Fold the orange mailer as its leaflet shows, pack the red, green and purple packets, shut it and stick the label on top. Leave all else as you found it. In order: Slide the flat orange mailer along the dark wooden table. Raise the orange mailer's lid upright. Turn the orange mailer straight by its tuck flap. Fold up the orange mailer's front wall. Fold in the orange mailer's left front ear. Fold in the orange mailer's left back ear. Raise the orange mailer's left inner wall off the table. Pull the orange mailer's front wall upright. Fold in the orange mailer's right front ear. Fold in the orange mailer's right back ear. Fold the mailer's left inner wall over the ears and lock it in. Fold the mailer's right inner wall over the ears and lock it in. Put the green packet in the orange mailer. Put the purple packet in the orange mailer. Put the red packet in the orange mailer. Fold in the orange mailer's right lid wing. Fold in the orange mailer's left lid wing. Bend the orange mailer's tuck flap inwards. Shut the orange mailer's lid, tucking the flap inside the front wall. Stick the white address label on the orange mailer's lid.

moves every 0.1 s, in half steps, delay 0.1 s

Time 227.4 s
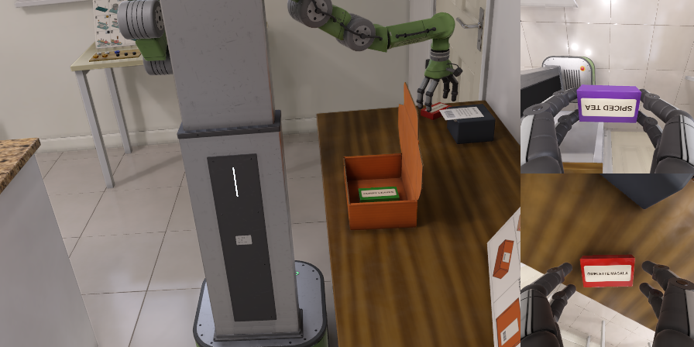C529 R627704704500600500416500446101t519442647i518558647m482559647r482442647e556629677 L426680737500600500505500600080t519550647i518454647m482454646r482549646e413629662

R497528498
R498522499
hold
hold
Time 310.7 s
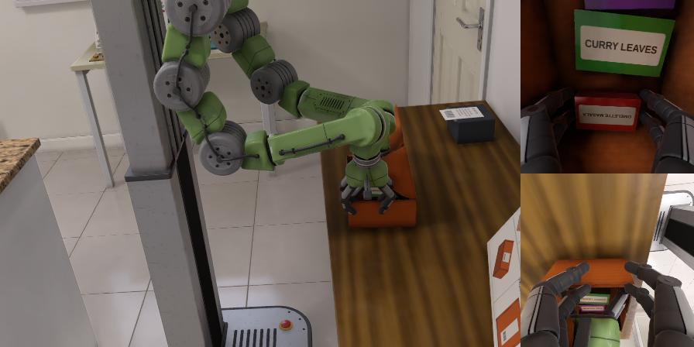C529 R542693542504596529401500511050t518467647i518533647m482534647r482466647e464641531 L552709559500600500599500484088t519552647i518447647m482447646r482553647e494635608

Rr500506500 Lt500505500i500501500m500501500r500501500
Rr500506500 Lt500501500i500507500m500507500r500496500
Lt500496500i500512500m500512500r500489500
Rm500494501 Lt500491500i500515500m500516500r500484500
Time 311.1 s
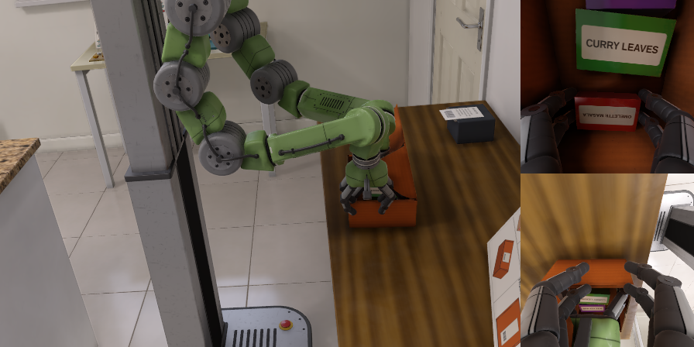C529 R542693542504596529401501511050t518467647i518533647m482532646r482467646e464641531 L552709559500600500599500484087t519553647i518450646m482449646r482552647e494635608

hold
Rm500495501 Lr500484500
Rr500506500 Lm500513500
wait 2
L503498507
Rm500496501 L507494511
L508496517
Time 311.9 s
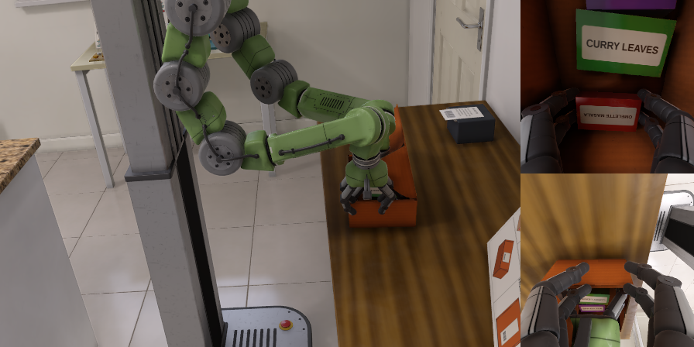C529 R542693542504595529401500511050t518467647i518533647m482532646r482467647e464641531 L552709560500600501599500484083t519551647i518452647m482451646r482551647e494635609

L509500520
L507504519
L506506513
Rm500497501 L505506508
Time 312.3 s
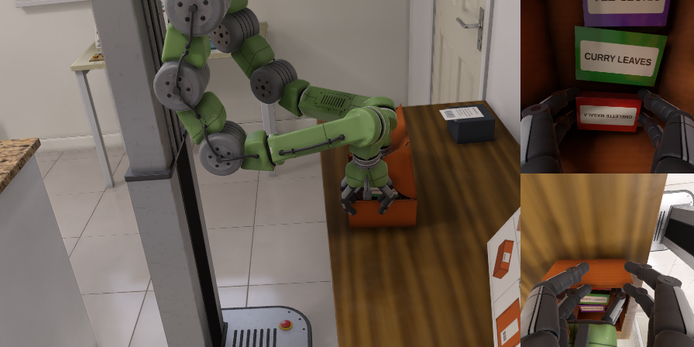C529 R542693542504595529401500511050t518467647i518533647m482532646r482467647e464641531 L553708563500600501599500484083t519551647i518452647m482451646r482551647e494636610

hold
hold
hold
hold
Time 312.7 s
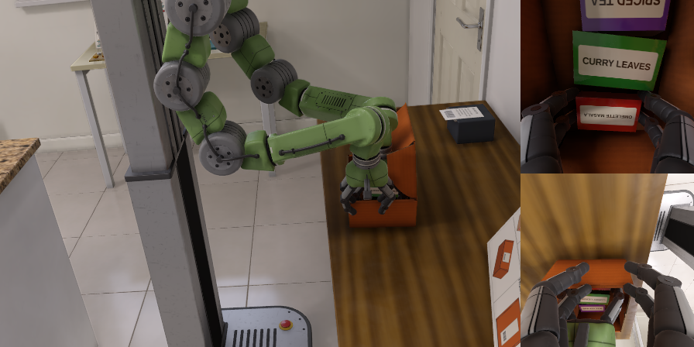C529 R542693542504595529401500511050t518467647i518533647m482532646r482467647e464641531 L554709564500600501599500484083t519551647i518452647m482451646r482551647e494636610

hold
Rm500498501
Lt500496500i500508500m500509500r500490500
Lt500499500i500502500m500502500r500498500
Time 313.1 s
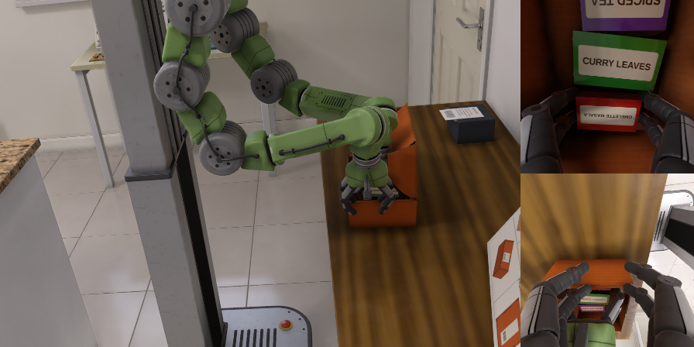C529 R542693542504596529401500511050t518467647i518533647m482532646r482467646e464641531 L554709564500600501599500484083t519551647i518452647m482451646r482551647e494636610

Lt500501500i500499500m500499500r500501500
Rm500498501r500505500 Lt500501500i500498500m500498500r500501500
Lt500502500i500498500m500498500r500502500
Lt500503500i500498500m500498500r500502500
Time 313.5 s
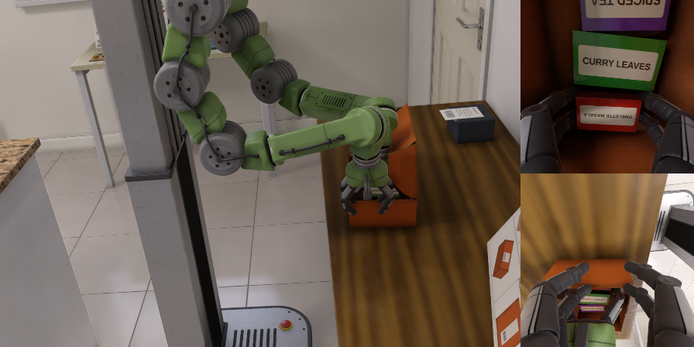C529 R542693542504596529401500511050t518467647i518533647m482532646r482467646e464641531 L554709564500600501599500484087t519553647i518450647m482449646r482553646e494636610

Rm500499501 Lt500504500i500494500m500495500r500504500
Lt500502500i500495500m500496500r500503500
Lr500501500
Rr500504500
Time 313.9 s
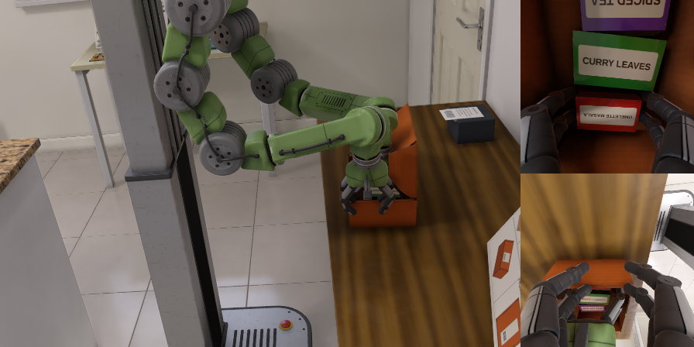C529 R542693542504596529401500511050t518467647i518533647m482533646r482468646e464641531 L554709564500600501599500484095t519556647i518445647m482445646r482557647e494636610

hold
L500498500
L500494500t499500500
Rr500504501 L499482502500500500500
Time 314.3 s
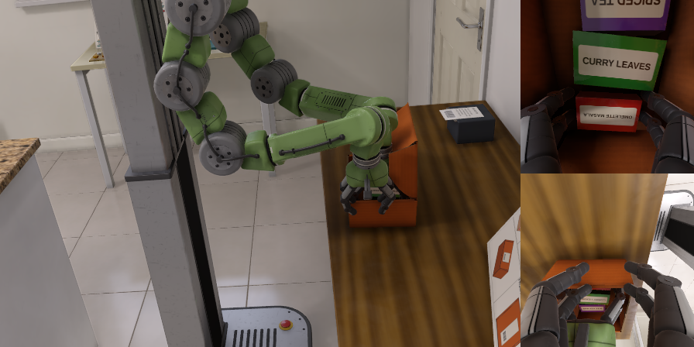C529 R542693542504596529401500511050t518467647i518533647m482533646r482468646e464641531 L554709564500600501599500484095t519556647i518445647m482444646r482556647e494636610

L501472503499500497500
Rr500503501 L499460502499498497500
L498460503499496497500
Rm500499501 L499474502
